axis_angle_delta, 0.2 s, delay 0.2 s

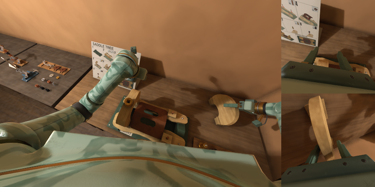R 416 -535 98, 43 36 -83, 1 91 40, 55. L 461 56 268, 55 -15 -82, -27 -96 -1, 62. Base. Camera 96 7 652, 54 6 -84, 11 -99 0

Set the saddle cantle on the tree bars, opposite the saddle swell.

right position: 0.0 0.0 0.0; gripper: 0.4
left position: 0.0 0.0 0.0
base: 0.0 0.0 0.0
